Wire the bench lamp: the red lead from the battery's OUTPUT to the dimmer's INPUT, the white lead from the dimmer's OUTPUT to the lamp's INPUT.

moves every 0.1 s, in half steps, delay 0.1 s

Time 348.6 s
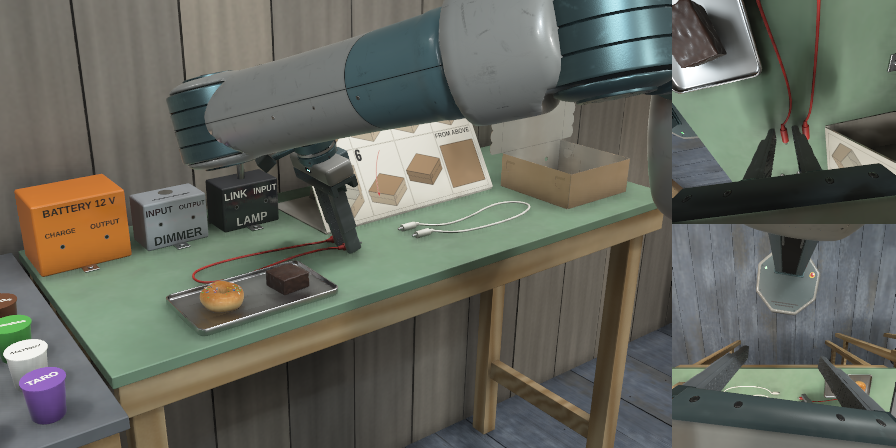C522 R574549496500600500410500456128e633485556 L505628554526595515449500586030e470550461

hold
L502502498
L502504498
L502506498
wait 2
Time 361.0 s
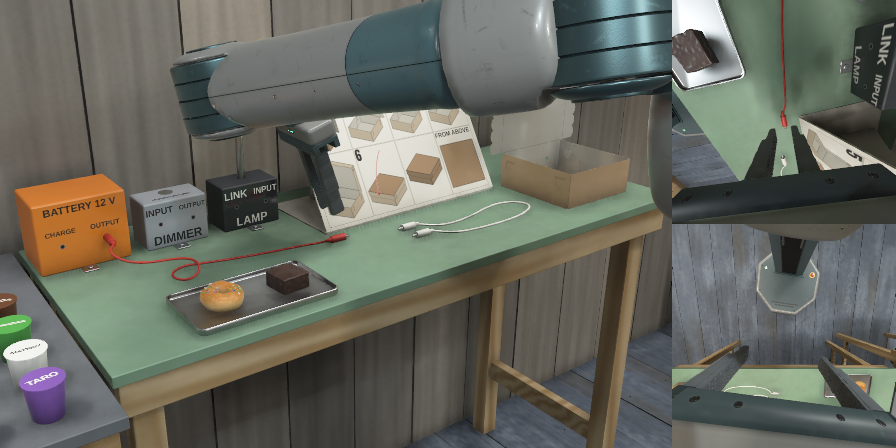C522 R574549496500600500410500456128e633485556 L499615561527595516450500586027e471543466

L512564505500496502500
L508552503
L504538500
L502526498500500500500
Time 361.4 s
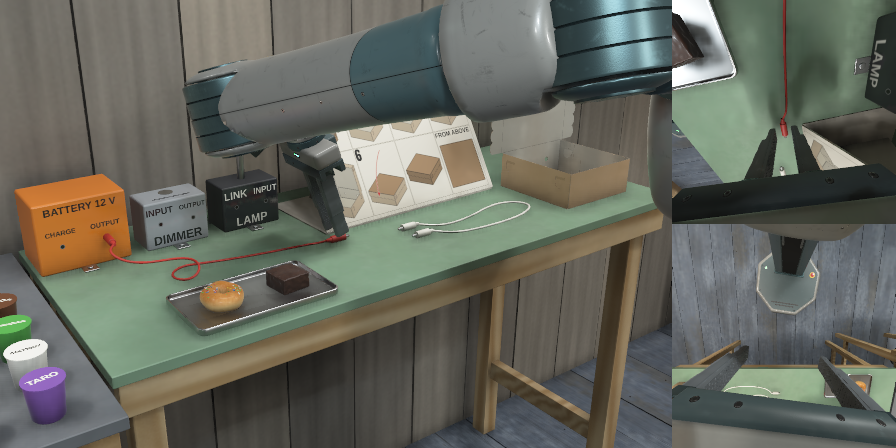C522 R574549496500600500410500456128e633485556 L500625562526595516448500585027e474548467

L502516498
hold
hold
L502500500500500500473
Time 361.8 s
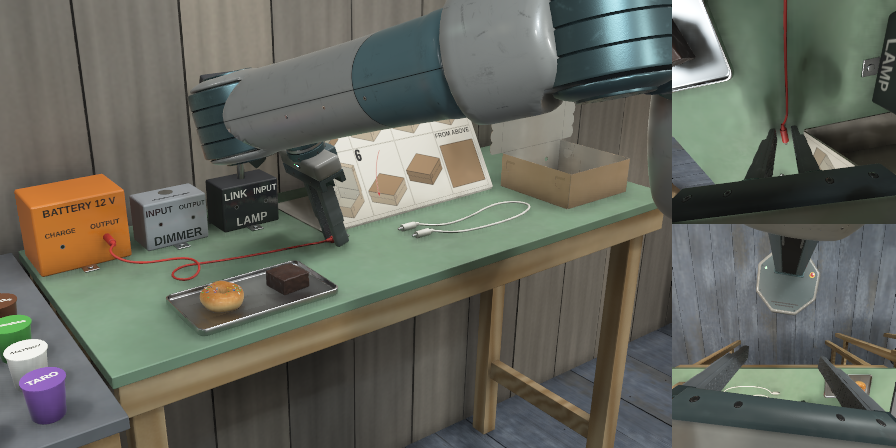C522 R574549496500600500410500456128e633485556 L500629562526595516448500585027e475550467

hold
hold
hold
hold
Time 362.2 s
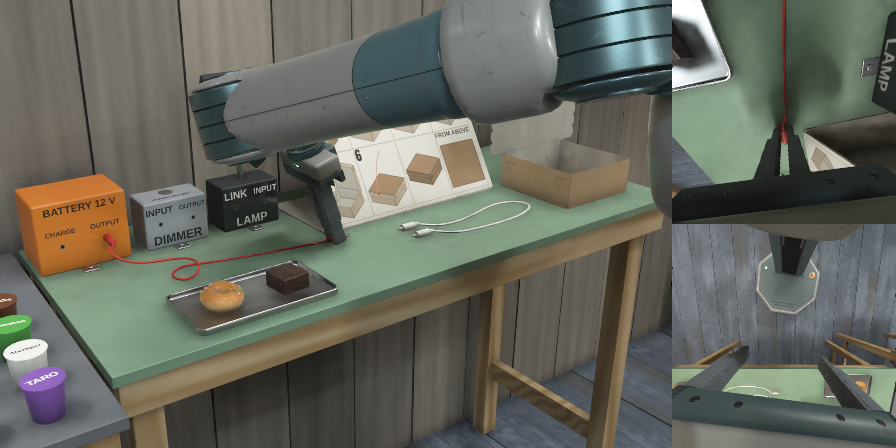C522 R574549496500600500410500456128e633485556 L500629562526595516448500585012e475550468

hold
L502478498500496500500
L500456496500492500500
L492432495500480500500e479464488
L483422493500468500500
L471426490500458500500
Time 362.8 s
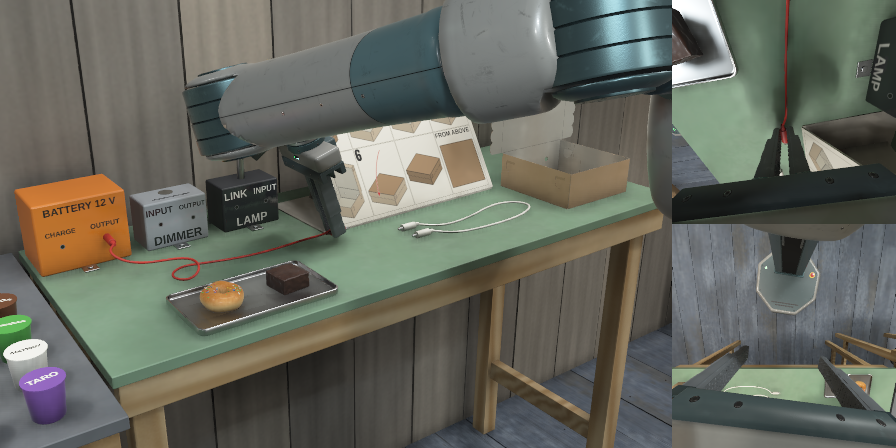C522 R574549496500600500410500456128e633485556 L500624562526595517444500583012e473548466

L463434487500454500500
L451450484500452500500
L441464480500450500500
L432478477500450500500
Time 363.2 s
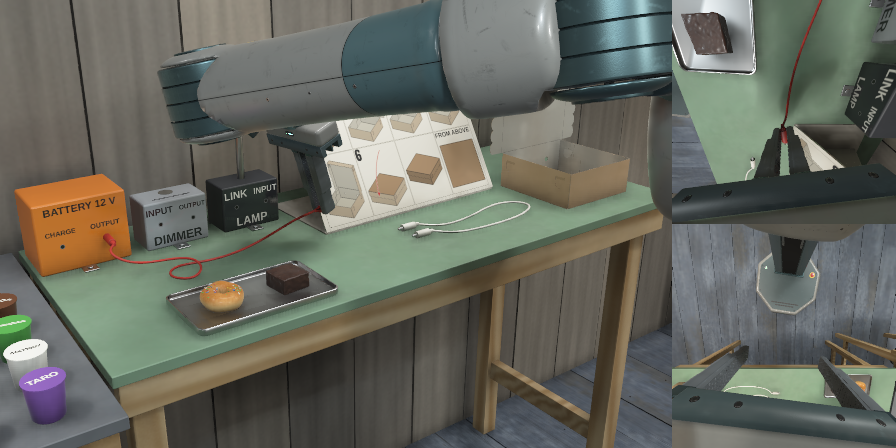C522 R574549496500600500410500456128e633485556 L494613561520595523426500567012e467542461

L426484474500450500500
L424488472500450500500
L422488472500450500500e481490464
L422490470500450500500e481486464
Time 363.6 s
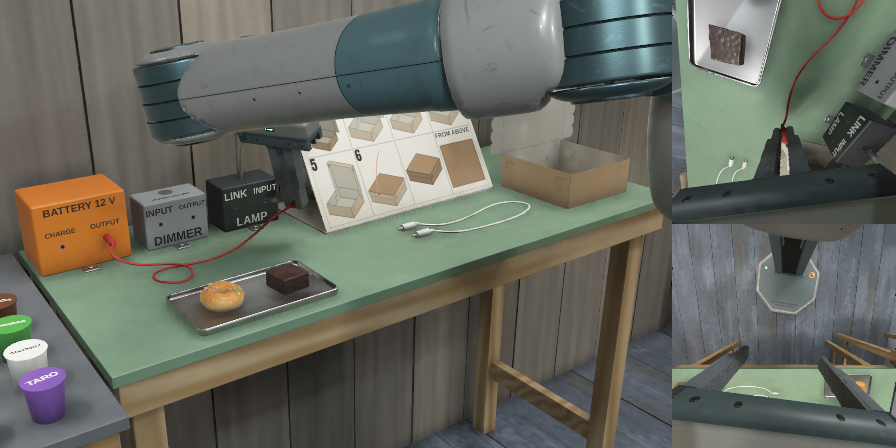C522 R574549496500600500410500456128e633485556 L482610557513595528410500543012e463540453

L422490472500452502500
L420490470500452502500
L422492470500452502500
L420496470500450500500
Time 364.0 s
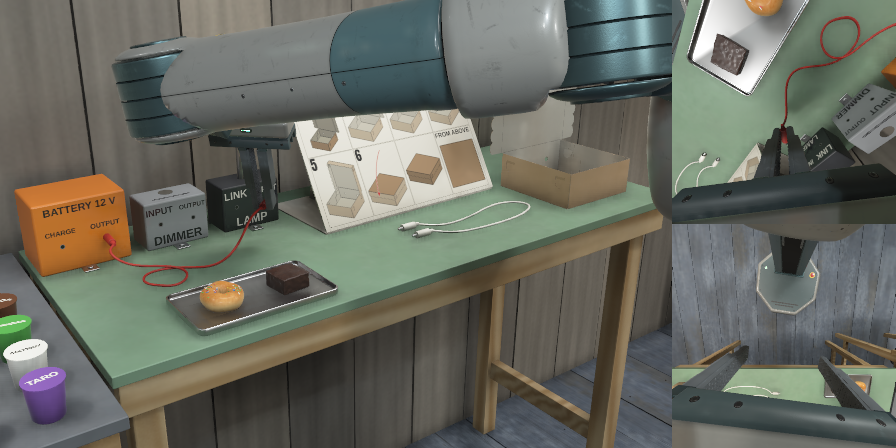C522 R574549496500600500410500456128e633485556 L469609553505595530401500517012e460538447

L422502472500450500500
L422506474500450500500
L424512476500450502500
L424516476500450502500
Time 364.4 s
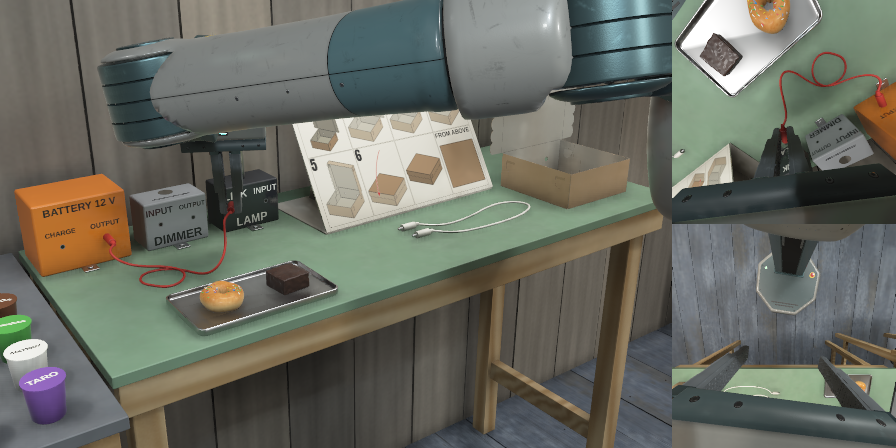C522 R574549496500600500410500456128e633485556 L455609548497595530401500489012e458538442

L424522476500450502500
L426524476500452502500e502504500
L427526480500454502500
L432526495500462502500
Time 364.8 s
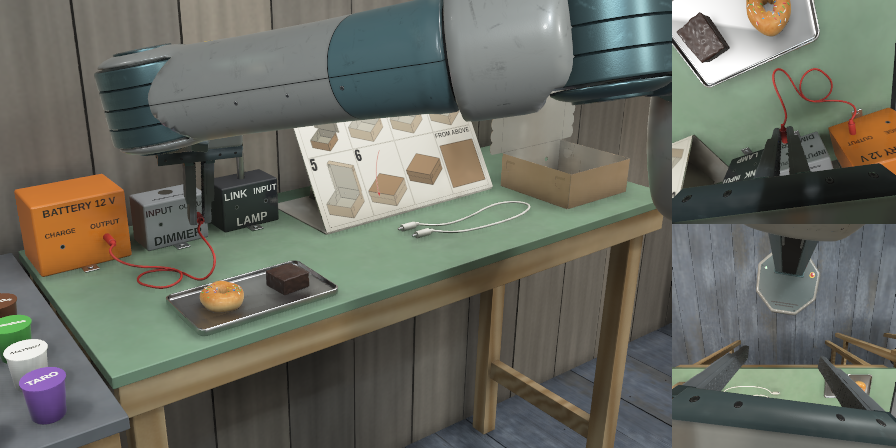C522 R574549496500600500410500456128e633485556 L442613545488595528408500461012e458539441

L439526511500470502500
L454522523500482502500
L470516526
L485506519
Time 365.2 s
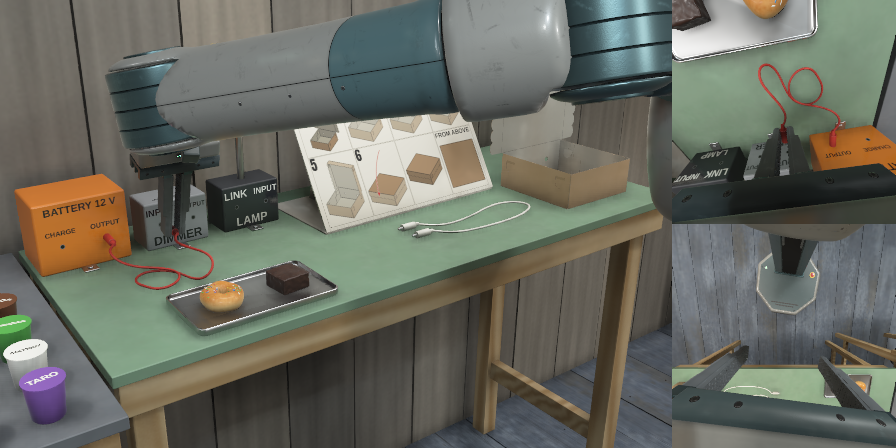C522 R574549496500600500410500456128e633485556 L431618546483595525417499444012e460541447

hold
L502496502502500500500
hold
hold
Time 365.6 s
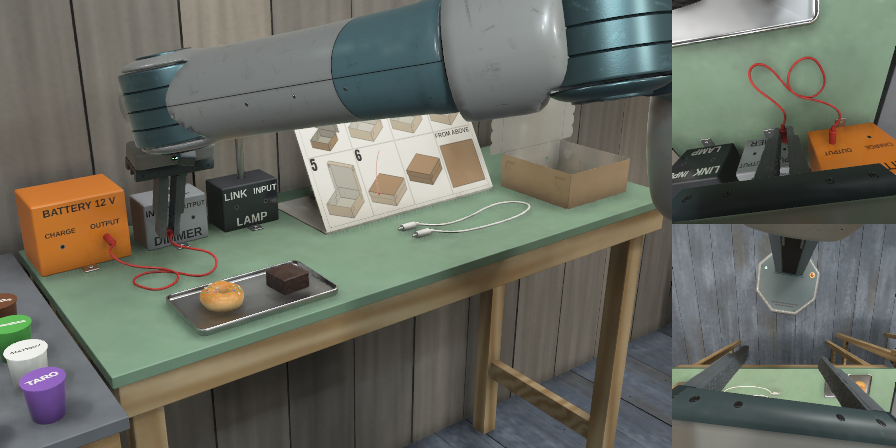C522 R574549496500600500410500456128e633485556 L429619548482595525417499444012e461541449

hold
hold
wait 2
L502498506
L499498514
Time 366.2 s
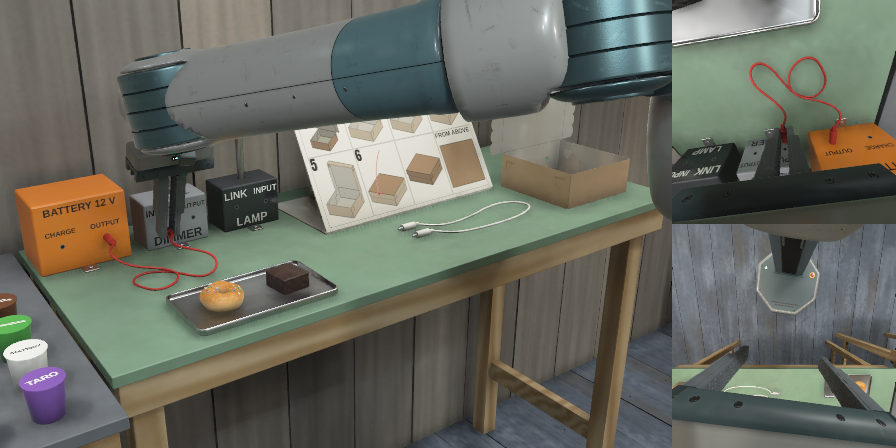C522 R574549496500600500410500456128e633485556 L430619548482595525417500444012e461541448

L497498518
L497498516
L495496512
L495496512
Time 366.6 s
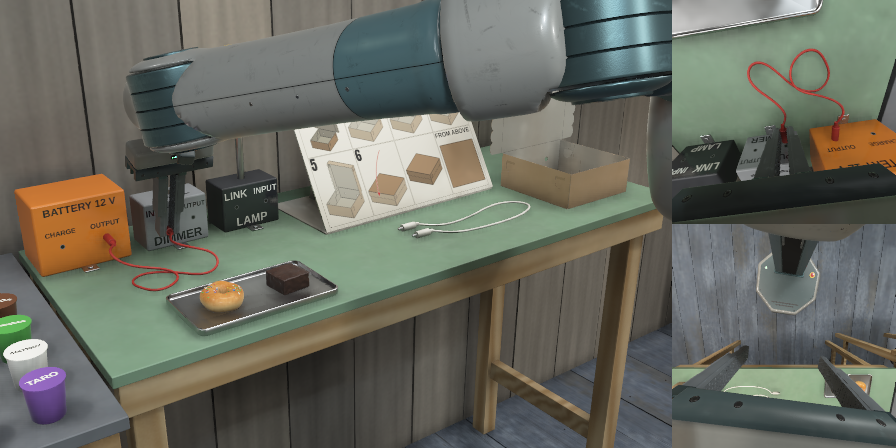C522 R574549496500600500410500456128e633485556 L429619551483595525417500444012e462542451

L493496514
L491498517
L489498519
L489498519
